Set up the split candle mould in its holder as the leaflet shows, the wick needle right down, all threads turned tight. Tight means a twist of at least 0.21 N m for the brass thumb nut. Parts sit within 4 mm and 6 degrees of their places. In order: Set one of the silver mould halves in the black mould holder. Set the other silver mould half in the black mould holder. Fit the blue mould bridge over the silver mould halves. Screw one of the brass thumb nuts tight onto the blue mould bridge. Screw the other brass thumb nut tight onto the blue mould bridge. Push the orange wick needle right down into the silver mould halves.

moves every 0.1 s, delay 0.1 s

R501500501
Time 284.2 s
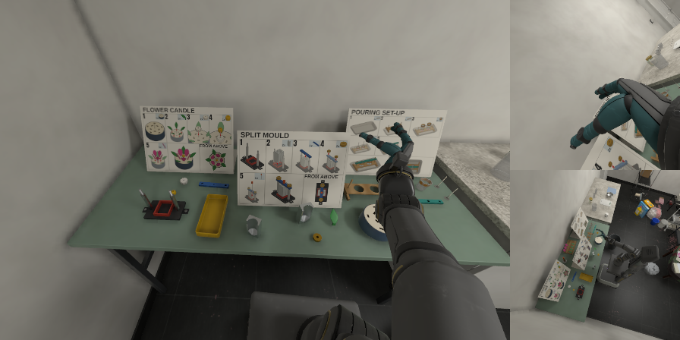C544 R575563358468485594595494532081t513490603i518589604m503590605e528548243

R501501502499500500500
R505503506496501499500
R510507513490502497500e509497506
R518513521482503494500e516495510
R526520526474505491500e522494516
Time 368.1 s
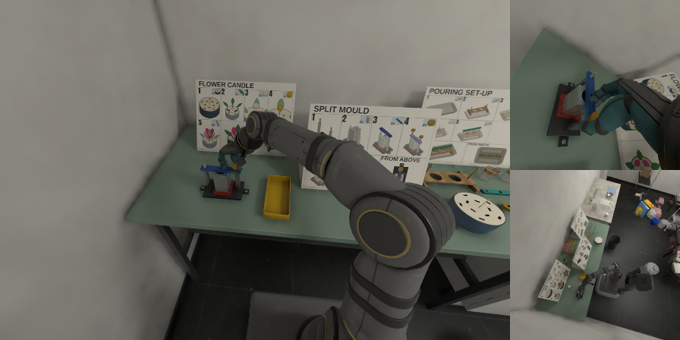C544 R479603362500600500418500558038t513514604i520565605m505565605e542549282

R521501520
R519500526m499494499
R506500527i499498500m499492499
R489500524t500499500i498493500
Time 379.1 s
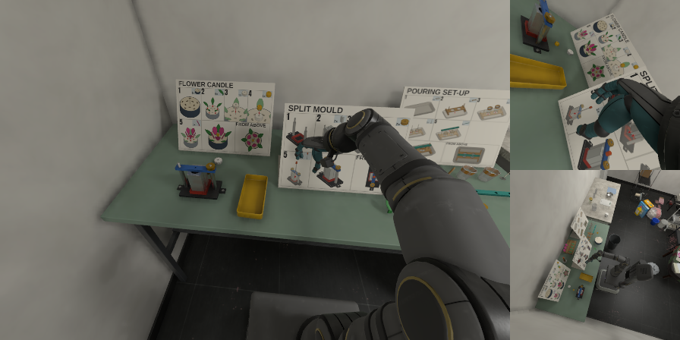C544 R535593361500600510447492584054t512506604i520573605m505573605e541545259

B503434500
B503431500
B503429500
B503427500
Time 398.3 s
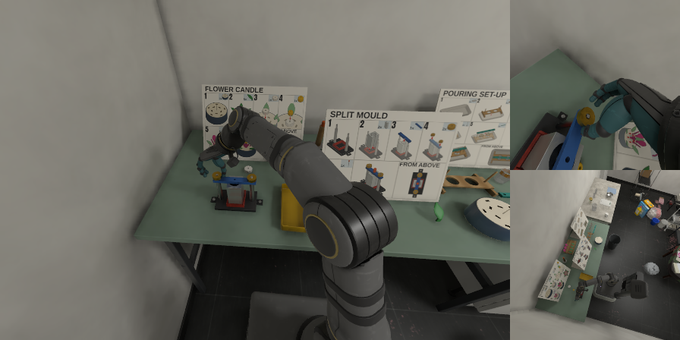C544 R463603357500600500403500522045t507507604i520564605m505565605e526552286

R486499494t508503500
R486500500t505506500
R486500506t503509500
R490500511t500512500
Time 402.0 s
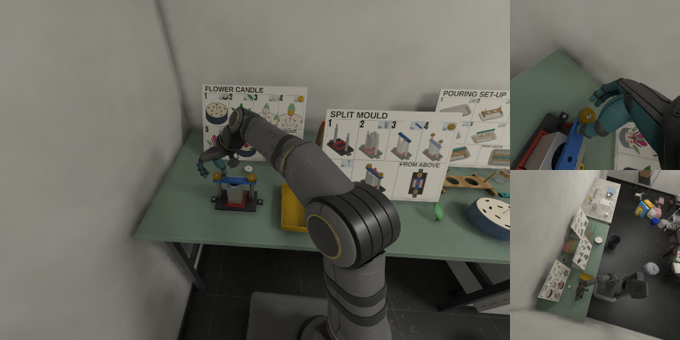C544 R464604358500600500403500522044t513508604i520564605m505565605e527552286

R495499486
R500499481t500507500
R515500481t501508500
R525500493
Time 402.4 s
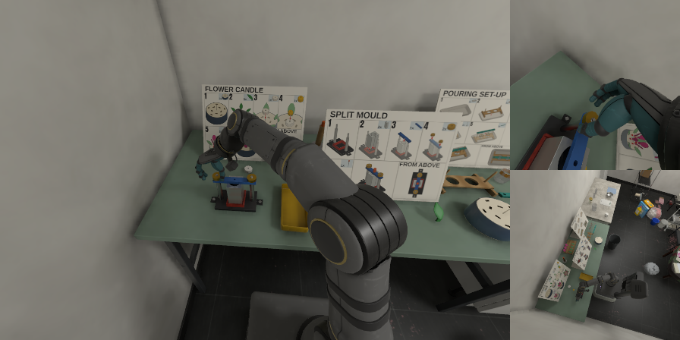C544 R463603353500600500403500522039t512513604i520564605m505565605e529550282

R524500509t500501500
R515500522t500499500
R511500529
R502500528m499494499
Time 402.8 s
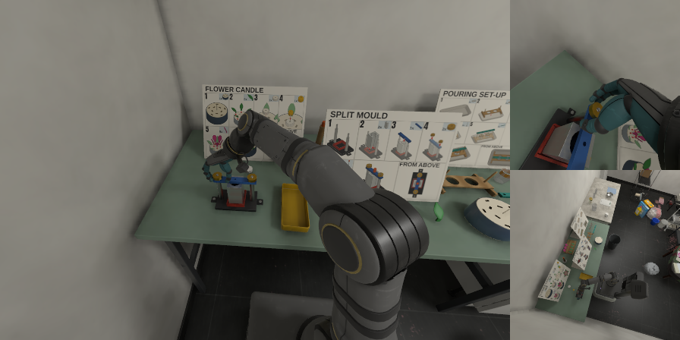C544 R470603356500600500402500522040t513515604i521566606m506570606e530550284

R487500522t500499500m499494499e486512520
R477500509i499494500m500498500
R478500491i500498500m500500501
R487499479
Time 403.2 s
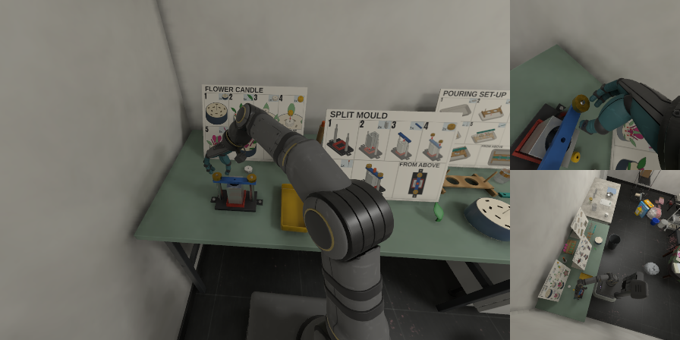C544 R465604362500600500402500522037t512514604i520564605m505563605e526553288

R492499472i500501500m500501500
R501499472t505502501
R515499478t507506501
R525500492t505507500
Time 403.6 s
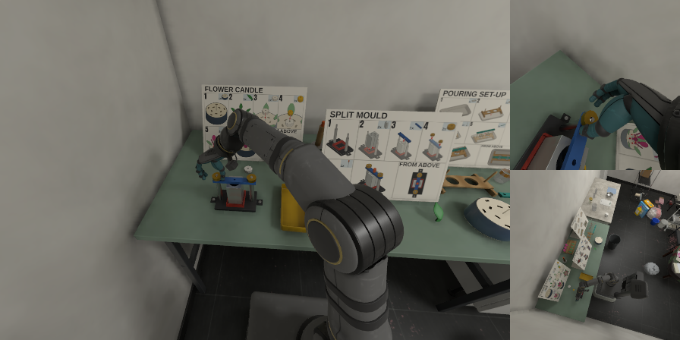C544 R463604353500600500403500522041t511511605i520565605m505565605e528550281

R524500509t501502500
R515500522
R511500529t499499500
R502500529m499494499
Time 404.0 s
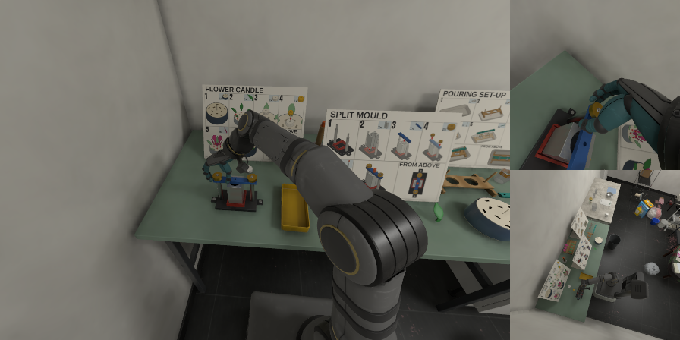C544 R469604355500600500402500522040t514515605i520565605m506570606e530550282

R487500522i499496499m499494499
R477500509i499494500m500498500
R478500491i499498500m500500501
R487499479m500501500
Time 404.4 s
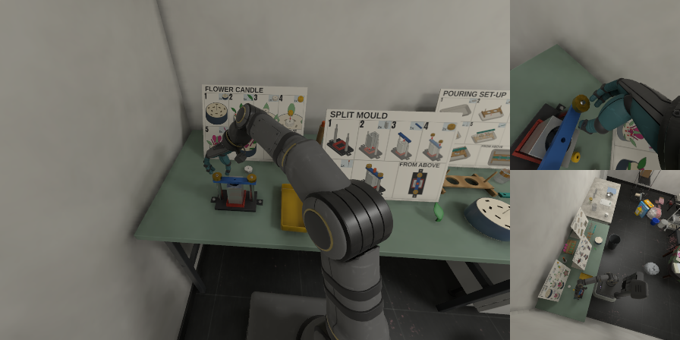C544 R466604362500600500402500522037t513514605i520565605m505563605e526553289

R492499472m500501500
R501499472
R515499477t509506500
R525499492t506507499
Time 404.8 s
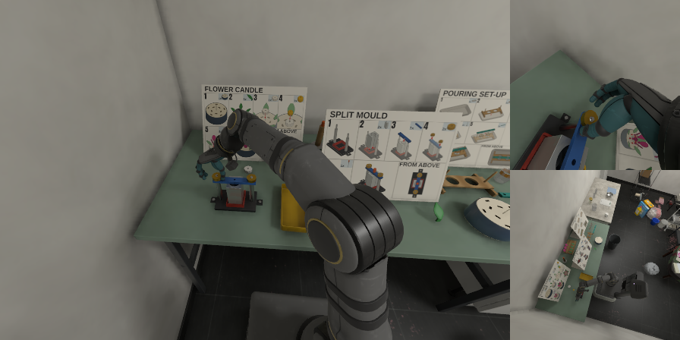C544 R463604353500600500402500522041t511511605i519564605m505564605e528550281

R524499509t501502500
R515500521
R512500529
R502500529m499493499
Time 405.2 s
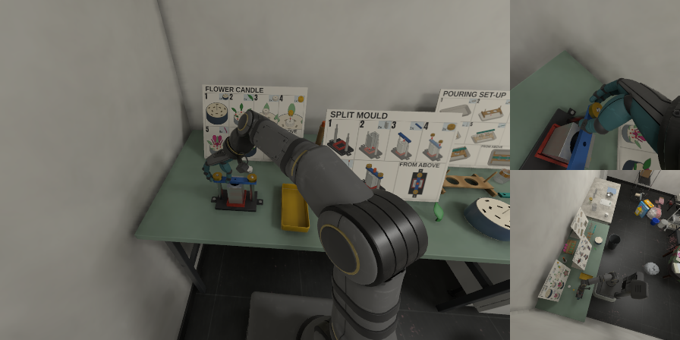C544 R470603356500600500402500522041t514514605i520566606m506570606e529550284

R487500524t499500500m500494499
R477500509i499494500m500498500
R478500491i500498500m500501500
R487499478i501500500
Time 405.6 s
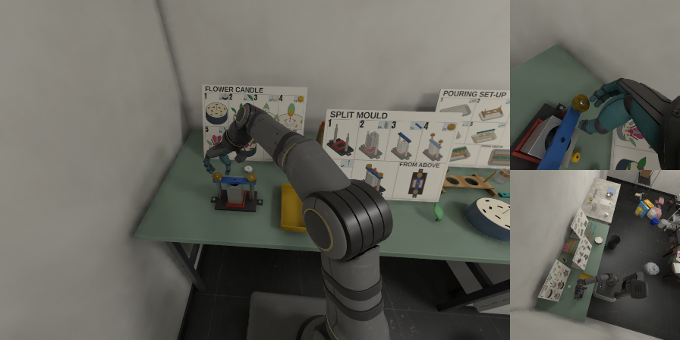C544 R465604362500600500402500522037t513514605i520564606m505563605e526553288

R492499472
R500499472t504502500i500501500
R515499477t508506500
R526499492t506507500
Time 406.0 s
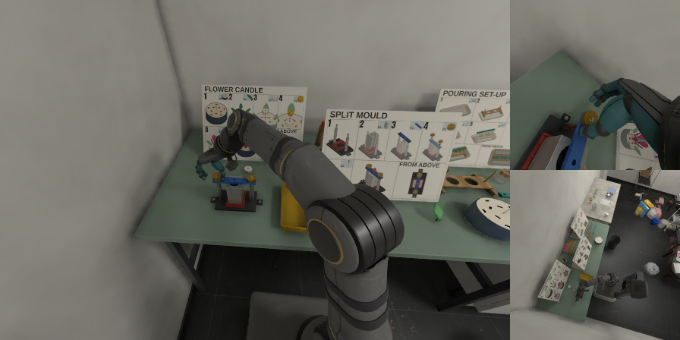C544 R463604354500600500402500522043t509509605i520564606m505565605e527551283

R524499510t501502500
R515500522
R511500530
R502500528t499499500m499493499
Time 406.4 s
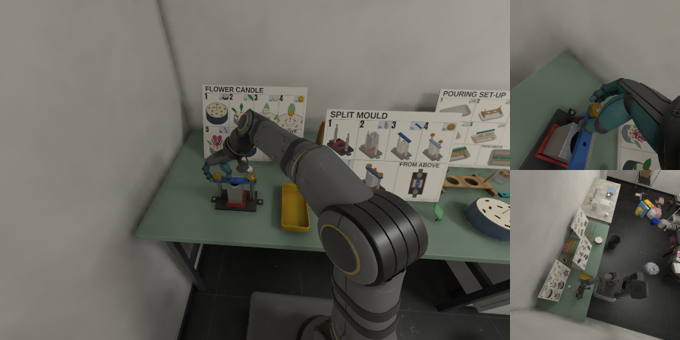C544 R470603356500600500402500522041t513515605i520566606m506570606e529550284

R487500523i499495499
R477500508i499494499m500498500
R478500491i500498500m500501500
R486499478m500501500
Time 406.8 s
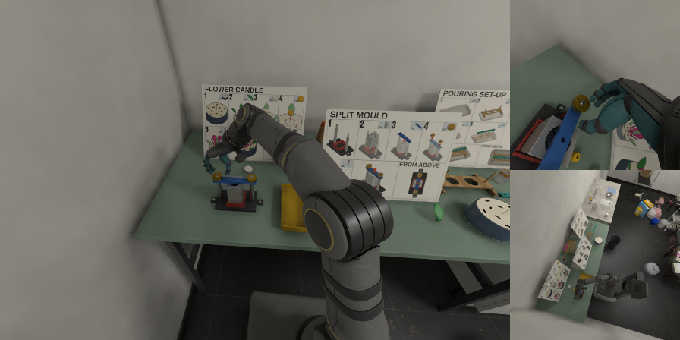C544 R465604362500600500403500522037t513514605i520564605m505564605e526553288

R492499472i500501500
R501499473t504503500
R515499478t507507500
R526499493t505507500
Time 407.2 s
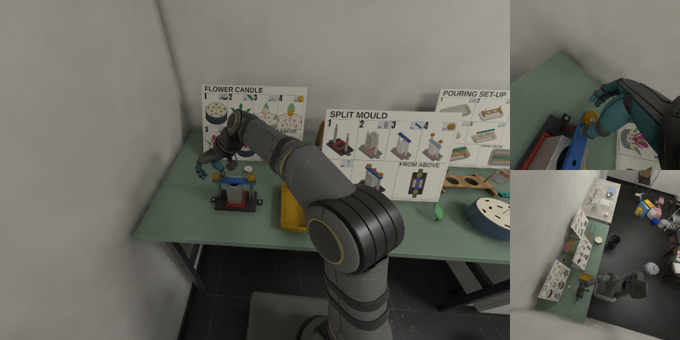C544 R463604353500600500402500522041t511511605i520565605m505565605e528550281

R524499509t501502500
R510500517
R497501517t499499500
R492501512m499494499
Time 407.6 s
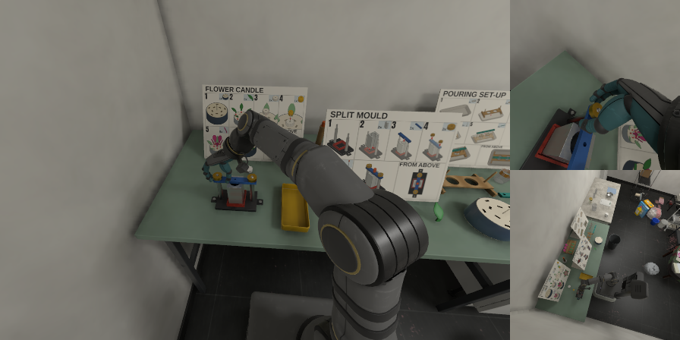C544 R469603354500600500402500522039t514515604i520565605m506570606e530550282

R493500505
Rm500499500
hold
hold
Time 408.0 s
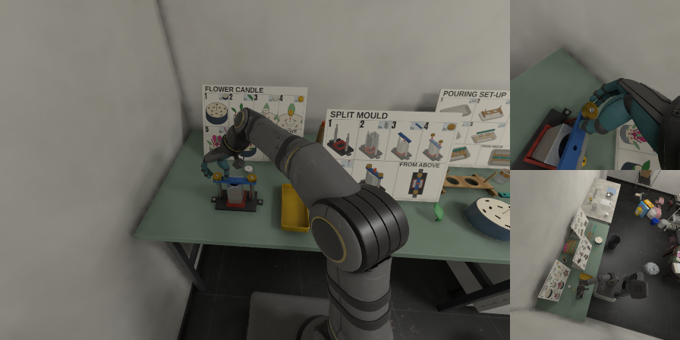C544 R467604357500600500403500522038t513514604i520565605m505564605e528551284

Rt500502500i500498500m500498500
R500499501t500505500i500496500m500495500
Ri500496500
Rt500504500i500496500m500496500
R501499500t500504500i500496500m500496500
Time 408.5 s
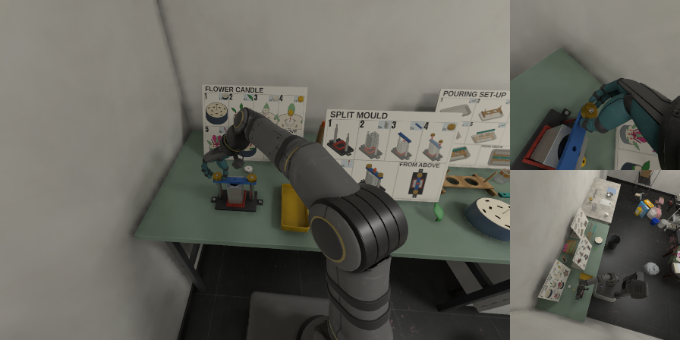C544 R466604357500600500403500522029t513518605i520561605m505559605e528551285

Rt499499500i500496500m500496500
Ri500496500m500496500
Ri500496500m500495500
Rt500502500i500501500m500499500
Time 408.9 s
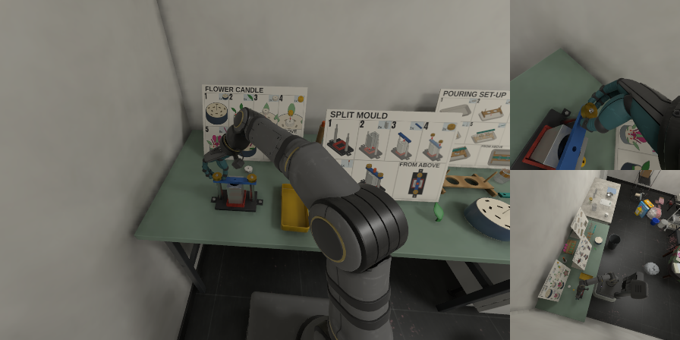C544 R466604357500600500403500522027t513517605i520557605m505556605e528551284

R501500500500502500500t501513497i499496499m500496498
R502499500500507500500t502523493i499491497m499491495
R501499500500514501500t503530489i498486496m499486494
R501499500500518501500m499486494
R501499500500520500500t505529489i498485496m500485494
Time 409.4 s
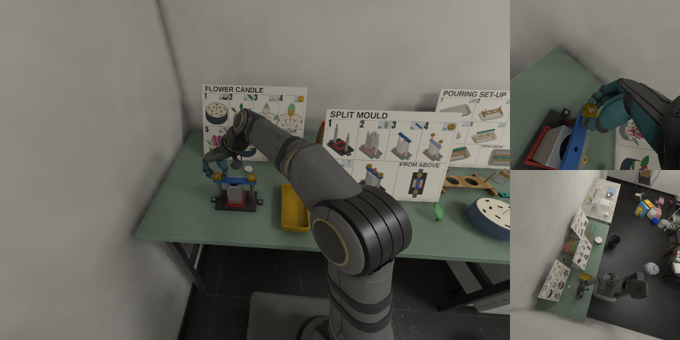C544 R466604357500600500405500532022t511521604i520556605m505555605e528550282

R501499500500520500500i498486495
R501499501500521500500t507530488
R501499500500521500500
R501499500500521500500
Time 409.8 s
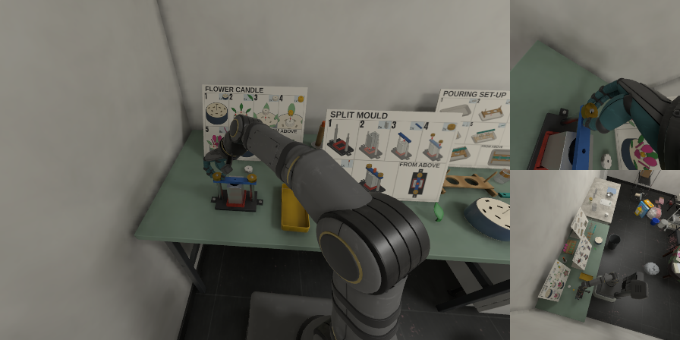C544 R466604357500600500416500554021t509521604i520555605m506555605e529548277

R501499500500520500500
R501499501500520500500t511530488m498484493
R501499501500520500500
R501499500500521500500
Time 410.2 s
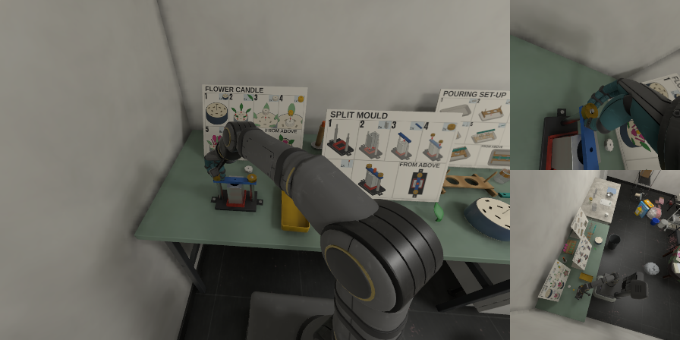C544 R466604357500600500429500570021t507522604i520554605m506555605e529548275

R501499500500521500500t513530488
R500499500500521500500
R500499500500521500500
R500499499500520500500t514530487i497486495
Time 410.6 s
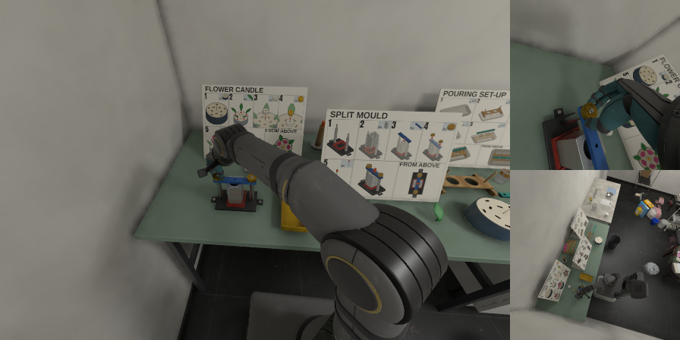C544 R467604357500600500451500587020t507522604i521555605m505554605e528547273

R500499499500514500500
Rt516530487
hold
hold
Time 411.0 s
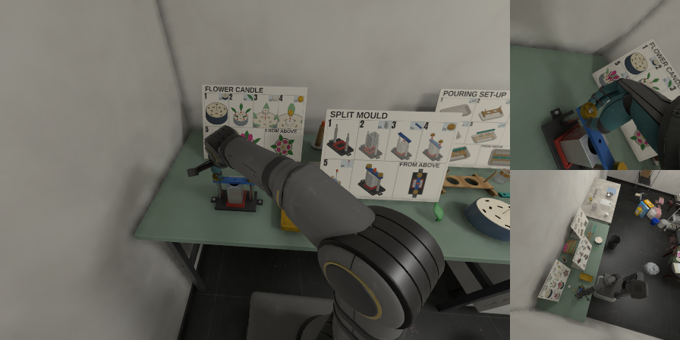C544 R467604357500600500464500593018t508523603i520555605m505552604e527547272

Rt515529488i498484495m500490496
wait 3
Rt511522493i497487496m499493497
R496498498t504508499i499496499m500497499
R496497498t500499500i500501500m500501500
R496497498
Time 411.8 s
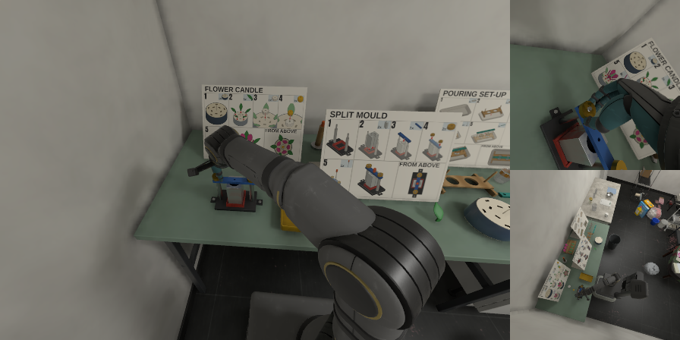C544 R467604357500600500464500593019t509522604i520556605m505551604e527547272

R497496498500500500500t501499500i500502500m500501500
R497495498t502499500i500502500m500501500
R498492499t503496500i500506500m500506499
R500490499t504490500i500511500m501513499
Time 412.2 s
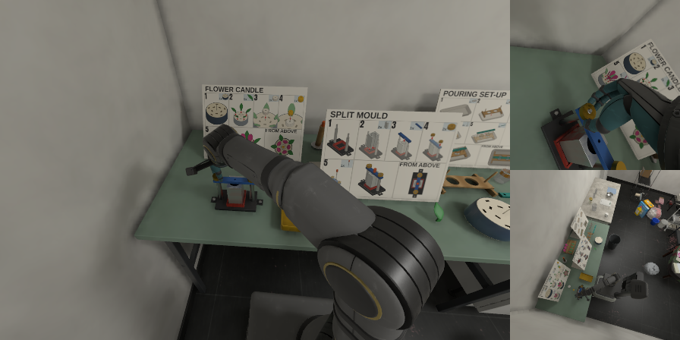C544 R467602357500600501465499594026t509519604i520559605m505556606e527547272

R501488500t504490500i500508500m501515499
R502487500t502494500m500509500
R501490501t501499500m500502500
R501495500
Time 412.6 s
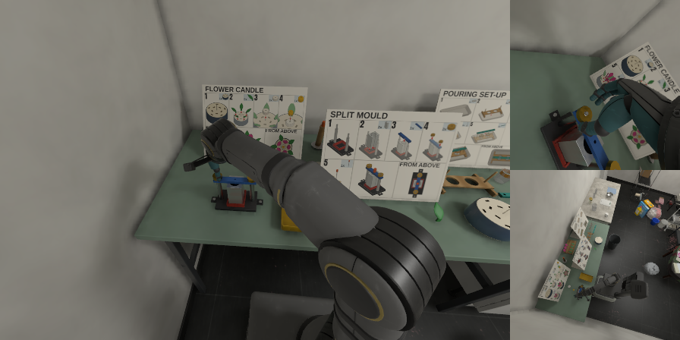C544 R467598357500600500465500594046t513510604i520568605m506569605e528547272

Rm500499501
hold
hold
R501501501500495500500t500501500i499499500
R501502501500490500500t500509500i499496500m500496499
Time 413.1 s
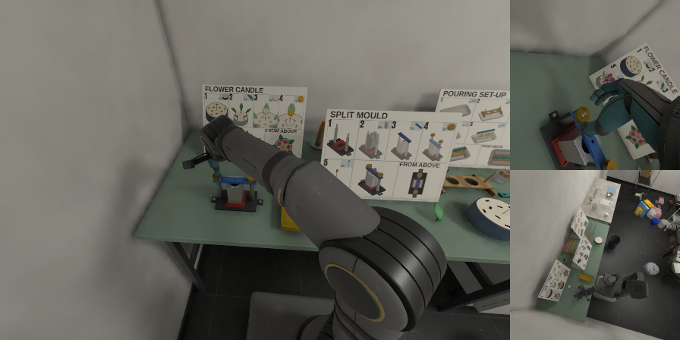C544 R466598357500600500464500593045t513511604i520568605m506568605e528547272

R501504501500485500500t500502500i500498500m500497500
R501504501500482500500t500507499i500496499m500496499
R501505501500480500500t500499500i500499500m500499500
R501505501500479500500
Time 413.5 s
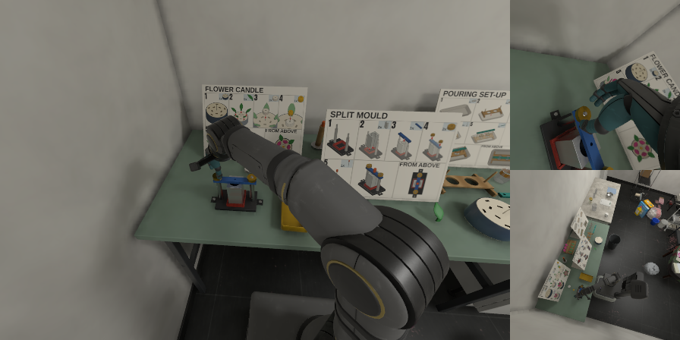C544 R466599357500600500448500586035t513516604i520564605m505565605e529547273

R502506500500479500500
R501505500500479501500
R501505500500479501500
R501505501500480500500
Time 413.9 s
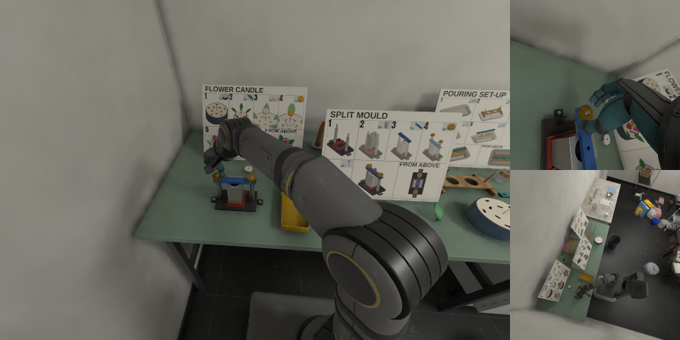C544 R466601357500600500428500570037t513515604i520564605m506565605e529548275

R501505501500481500500
R501505501500483500500e495503508
R501503500499486500500
R501502500499489500500
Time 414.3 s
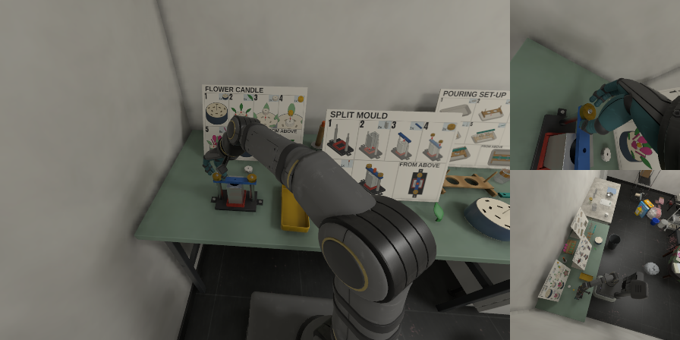C544 R467603357500600500415500552037t513515604i520564605m506565605e528549278

R501501500
hold
R501500500500499500500
hold
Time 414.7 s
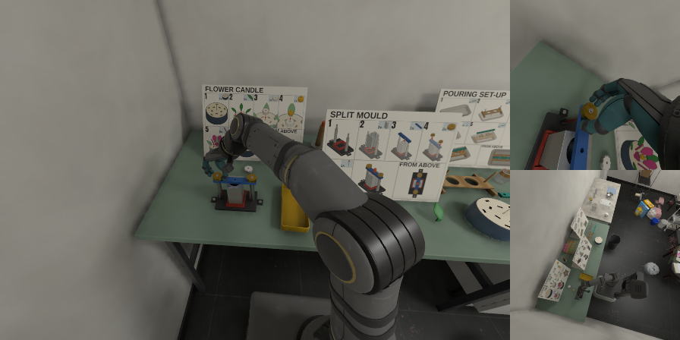C544 R467603357500600500411500546037t513515604i520564605m506565605e528549279

hold
Rt500502500i500497500m500498500
Rt500504500i500495500m500496500
Ri500495500m500496500
Rt500504500i500495500m500496500
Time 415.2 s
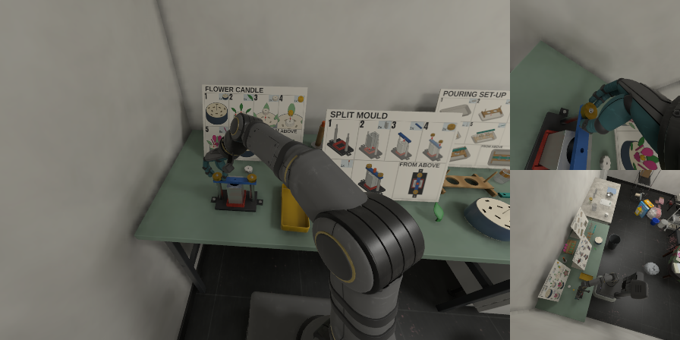C544 R467604357500600500411500545031t513517604i520560605m505561605e528549279

Rt500504500i500495500m500496500
Rt500504500i500495500m500496500
Rt500499500i500499500m500496500
Rm500496500
